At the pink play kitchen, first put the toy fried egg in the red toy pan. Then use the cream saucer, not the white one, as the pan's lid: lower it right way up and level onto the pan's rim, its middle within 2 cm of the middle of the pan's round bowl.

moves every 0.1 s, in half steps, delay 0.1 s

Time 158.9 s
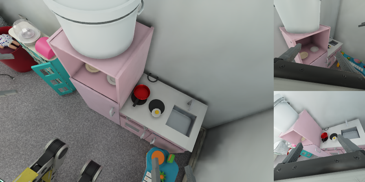C565 R537617242503538592591537481110e525661161 L412611308593523529524522406110e335666294

hold
R500512509498500499500
R503530523496498498500
R506552540492498498500
R511568553490498498500
R510576560489496495500
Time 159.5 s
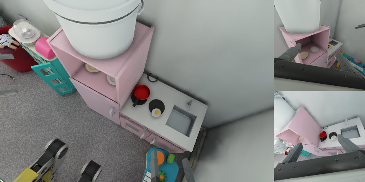C565 R538627250502543590592535481110e524662161 L412611308593523529525522406110e335666294

R511580562487496494500
R511580562485496495500
R510580560483496494500
R512582560481496493500
R512582560479494493466
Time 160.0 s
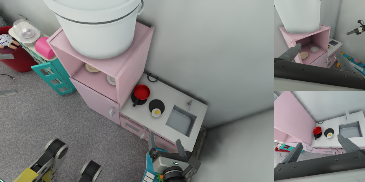C565 R541649267501556583594528480110e527658163 L412611308593523530525522406110e335666294

R512580560480494491500e522488548
R512580560478494490500e515508564
R511582562476494491500e509518577
R512582560475492493500e504520583
R510582560473492492500e499520588
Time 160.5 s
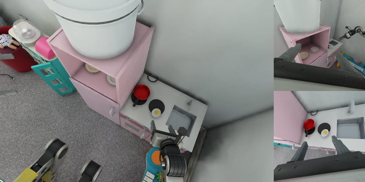C565 R544672283501572569597516482076e531660180 L412611308593523530525522406110e335666294

R511582558470492488500e495516592
R511578558470492488500
R513574554472492489500
R510562544476492491500
R507546532479494493500
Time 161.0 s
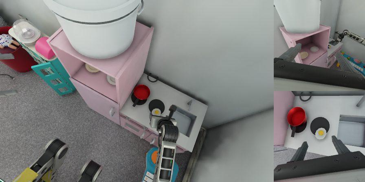C565 R546692298503588548599503488076e528662203 L412611308593523529525522406110e335666294

R504524520489498495500
R501508507
hold
R500500500
hold
R501514507500504500500
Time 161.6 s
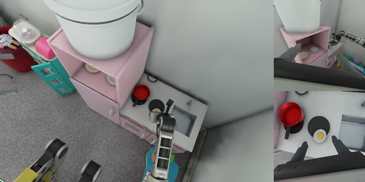C565 R547695300505590544599500488076e527661208 L412611308593523529525522406110e335666294

R503534517500512500500
R503544523500516500500
R503542523500516500500
R502538519500510500500
R504532515
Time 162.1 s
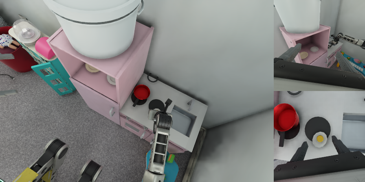C565 R547704305509590543597500478076e524664212 L412611308593523529525522406110e335666294

R502520510
R500508504
hold
hold
R500500500500500500471
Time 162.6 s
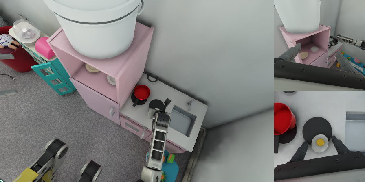C565 R548708306510590543597500477076e523665214 L412611308593523529525522406110e335666294

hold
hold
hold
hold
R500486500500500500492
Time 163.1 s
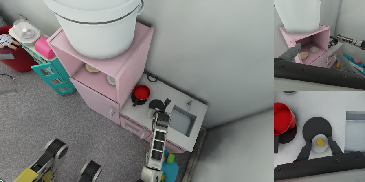C565 R548708306510590543597500477053e523665214 L412611308593523529525522406110e335666294

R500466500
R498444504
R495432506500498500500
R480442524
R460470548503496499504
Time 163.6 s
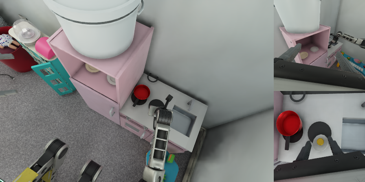C565 R546695309509590543598500478045e524660216 L412611308593523529525522406110e335666294

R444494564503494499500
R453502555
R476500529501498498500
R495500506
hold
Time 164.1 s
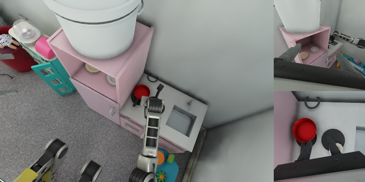C565 R537694319509589545598500481048e520659225 L412611308593523529525522406110e335666294

R500500500500500500528
R508506486
R521516468500502500500
R533526451499506502500
R538532441497506501500
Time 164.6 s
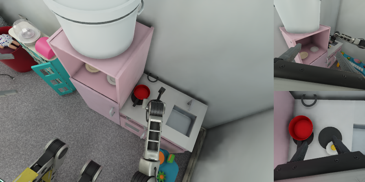C565 R541697313510589544598500479076e522661219 L412611308593523529524522406110e335666294

R537530444497504501500
R528524458499504502500
R516512474
R507504490
hold
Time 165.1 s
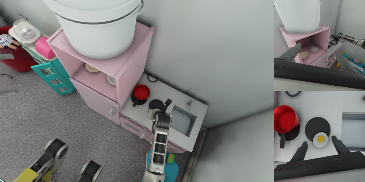C565 R547702304510590543597500476076e525663210 L412611308593523529524522406110e335666294

hold
R500500500498508499500
R500502500498516499500
R500502500500524500500
R500504500500526500500
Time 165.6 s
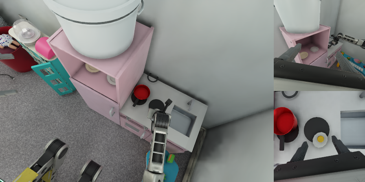C565 R547702304515590541594500466076e525663211 L412611308593523529525522406110e335666294

R502512505500522500500
R505522509500514500500
R506526511500508500500
R505524509
R504514506
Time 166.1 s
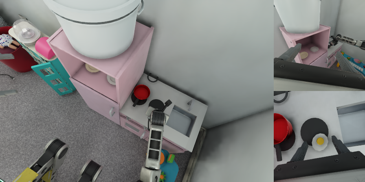C565 R548707306520590539589500455076e522665214 L412611308593523529525522406110e335666294

R501506503
hold
hold
R500500500500500500472
hold
hold
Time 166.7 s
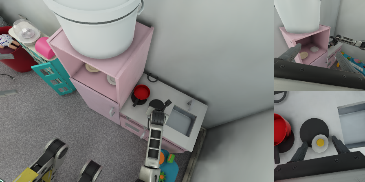C565 R548708306520590539589500455056e522665214 L412611308593523529525522406110e335666294

hold
R500496500
R500478500500498500492
R500458500500496500500
R497440503500494500500
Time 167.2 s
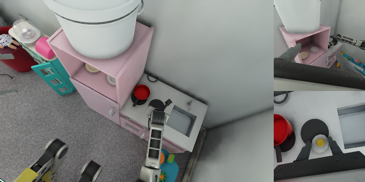C565 R548704306519590539590500456053e523663214 L412611308593523529525522406110e335666294

R490432513503492499500
R471452535503486499500
R452478557503482499500
R440498569500478500500
R439504571503478499500e464496560
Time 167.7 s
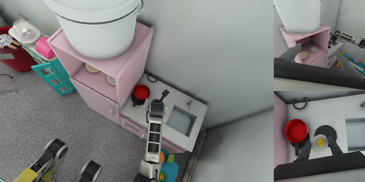C565 R539694317514589543595500469053e521659223 L412611308593523529525522406110e335666294

R440508569503480499500
R445506563503482499500
R458504549503484499500
R472504533503490499500
R486502516
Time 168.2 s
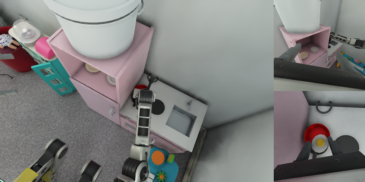C565 R526696331508588546599500484053e513657235 L412611308593523529525522406110e335666294

R496500505500498500500
hold
hold
R502516514
R505532528
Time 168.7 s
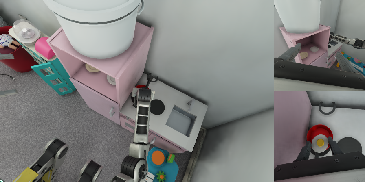C565 R526697333507588546599500485053e511656237 L412611308593523529525522406110e335666294

R502538525
R502534514
R502532505
R501528503
R500516500
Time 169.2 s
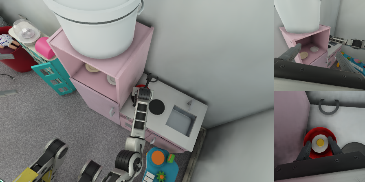C565 R526706337507588546599500485053e506655241 L412611308593523529525522406110e335666294

hold
hold
R500500500
R500500500500500500510
R500500500500500500504
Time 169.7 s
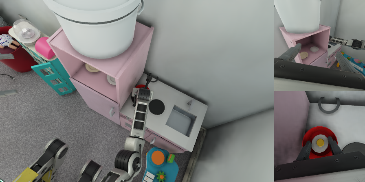C565 R527706337507588546599500485062e506656241 L412611308593523529525522406110e335666294

R500496500
R499474493
R496452480502500501513
R487442461502498501500
R480444442502496501500
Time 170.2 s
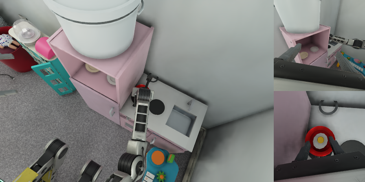C565 R525698333507588547599500485070e512657236 L412611308593523529524522406110e335666294

R470458422506494501500e543540421
R461474407508492502500e538548407
R456482400508492502500
R454482400508492502500
R450482402508490502500
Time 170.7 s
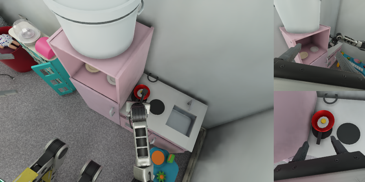C565 R515690309504584554600501492070e522667211 L412611308593523529524522406110e335666294

R444480411508490502540
R429476424510488502500
R415472441512486503500
R403470471512486503500
R394468500513488501500
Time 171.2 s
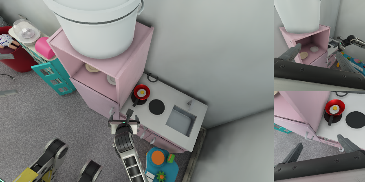C565 R495683291496578562600502503110e524670197 L412611308593523529524522406110e335666294

R395470527511488501500
R400472544510488502500
R408474561510490502500
R416476572511490501500
R430480585511488501500
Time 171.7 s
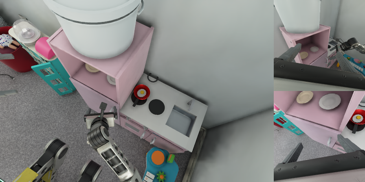C565 R470675304489571569599502513110e514673217 L412611308593523529525522406110e335666294

R443482595511488501500
R458486602513490501500
R470490607513490501500
R487494611511490501500
R495496612510490502500
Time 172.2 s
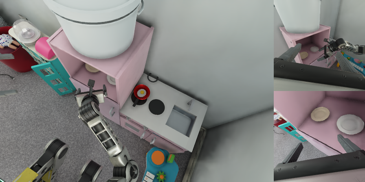C565 R459672331482565574597501523110e503668235 L412611308593523530525522406110e335666294

R501496608510492502500
R505496604511492501500
R506498582509494500500
R506500558506496501500
R506498529
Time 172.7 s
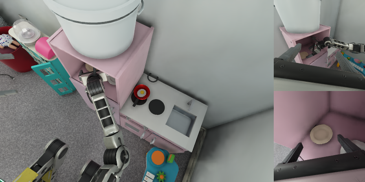C565 R458671355476559577595500530110e494659247 L412611308593523530525522406110e335666294

R505500509
hold
hold
R502500501
R500502504
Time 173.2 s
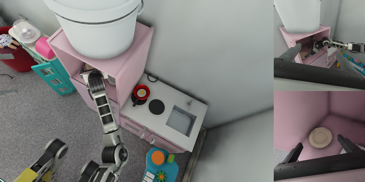C565 R459671356476559577596500530110e493659248 L412611308593523529525522406110e335666294

R495516520
R490528537
R487534542
R489530539
R492526532
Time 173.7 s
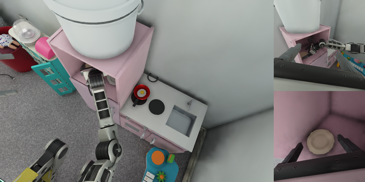C565 R457678365476559577595500530110e486655252 L412611308593523529525522406110e335666294

R494520523
R496512514
hold
hold
hold
R500500500500500500483
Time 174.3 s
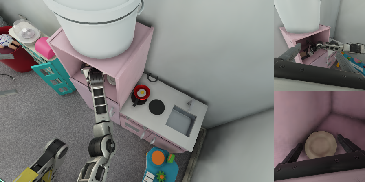C565 R456681368476559577596500530110e481653254 L412611308593523529525522406110e335666294

hold
hold
hold
R501488494
R503466484500500500492
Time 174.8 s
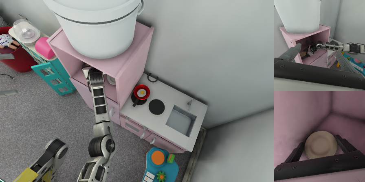C565 R456681368476559577596500530099e482653254 L412611308593523529525522406110e335666294

R506458463
R507464437e550540463
R506480415
R506492401500498500500
R505500394
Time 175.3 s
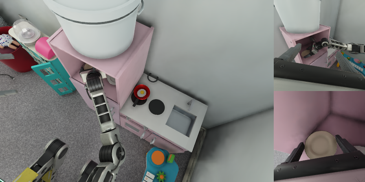C565 R457672352476558578596500529099e496663243 L412611308593523529524522406110e335666294

R505502392
R508502391499496502500
R512504393
R520506395
R532508398498498499500
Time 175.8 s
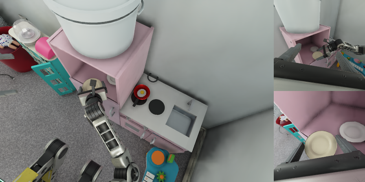C565 R460672323474558577595500531099e509673224 L412611308593523529524522406110e335666294

R544512404
R554516411498496499500
R567518421
R578520430
R586524443499498502500
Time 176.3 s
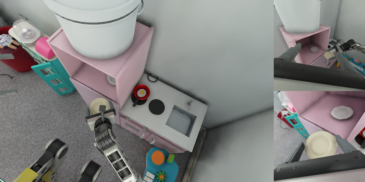C565 R474676299473559576594499533099e522672197 L412611308593523529524522406110e335666294

R593526455
R599526475500498500500
R603526497
R599526519500498500500
R594524539
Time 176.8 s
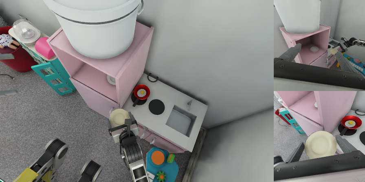C565 R500683292472559576594500535099e529663181 L412611308593523529524522406110e335666294

R586522557501498498500
R575520572501498498500
R568520577
R563518579500498500500
R552514568
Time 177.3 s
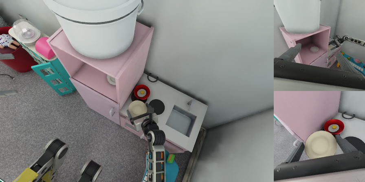C565 R521688310470559575593500537099e527665200 L412611308593523529525522406110e335666294

R538512552
R523508532
hold
R501500503
hold
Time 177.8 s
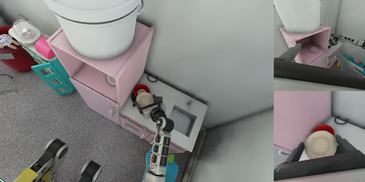C565 R528690319469558575593500537099e525664209 L412611308593523530525522406110e335666294

hold
R497506521
R493512543
R491516558
R491516558
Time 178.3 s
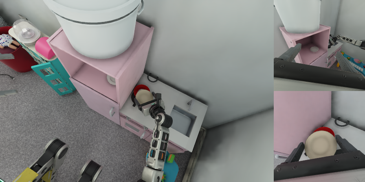C565 R527693327469558575593501538099e522663217 L412611308593523529525522406110e335666294

R491518553
R493520543
R496520527
R498522514
R499522506
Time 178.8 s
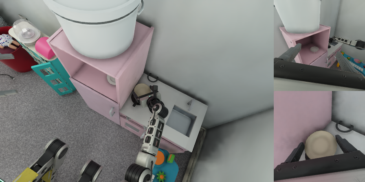C565 R526698337470559575593500537099e516661229 L412611308593523529525522406110e335666294

R498522504
R500514500
hold
hold
hold
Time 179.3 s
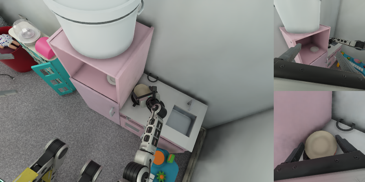C565 R525701337470558575593500537099e514662230 L412611308593523529525522406110e335666294

R500502500500500500510
R500502500500500500505
hold
hold
R502490496
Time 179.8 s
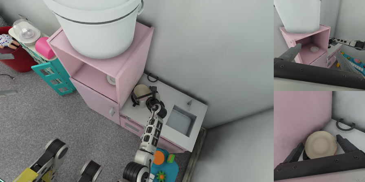C565 R525701337470558575593500537104e514662230 L412611308593523529524522406110e335666294

R505474489
R507464479496502498500
R510460469495504497500
R512458455492508498500
R515456439488514497500
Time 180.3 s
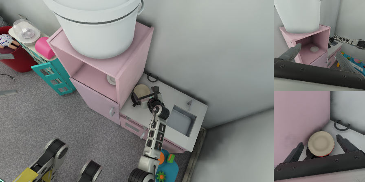C565 R528692330473562574594500534104e521661221 L412611308593523529524522406110e335666294

R516454432485516495500
R515456434484516497500
R512462444486512498500
R510472458490508498500e515488472
R506484477495506497500
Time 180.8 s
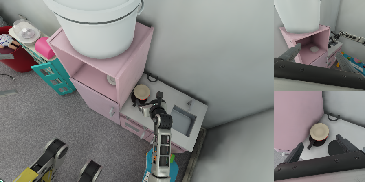C565 R531681315485571569598500522104e530656207 L412611308593523529524522406110e335666294

R502494490
hold
hold
hold
hold
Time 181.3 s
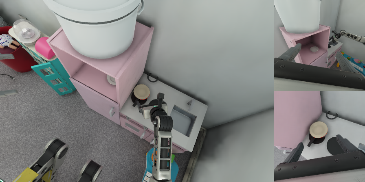C565 R532681313486572568598500520104e530656206 L412611308593523529524522406110e335666294

hold
hold
hold
hold
hold
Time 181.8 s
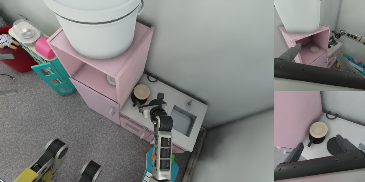C565 R532681313486572568598500521104e530656206 L412611308593523529524522406110e335666294

done
